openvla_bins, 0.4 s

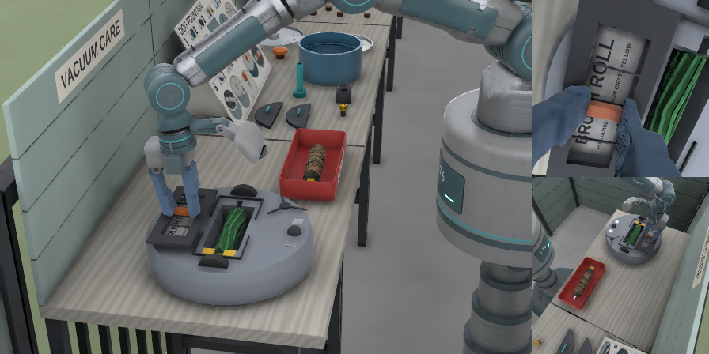R -143 61 1683, 13 87 47, 97 -2 -24, 30. Camera 1815, -2 -87 -49

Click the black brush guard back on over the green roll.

178 128 119 128 126 128 61
